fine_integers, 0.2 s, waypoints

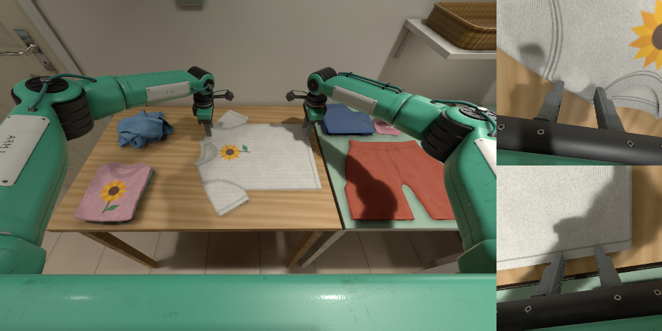R 735 -235 39, 0 1 -100, 100 0 0, 40. L 738 154 40, 0 1 -100, -100 -1 0, 40. Base. Head 0 53. Camera 131 -1 603, 60 0 -80, 0 -100 0
73534,-23545,3902,-22143,-22220,-142,3964,73756,15380,3975,-22306,22056,38,3996,0,0,0,-13,9213

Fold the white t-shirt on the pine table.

73443,-23470,2683,-22143,-22219,-135,3964,73668,15451,2768,-22293,22070,42,3996,-6,-15,-6,-33,9215
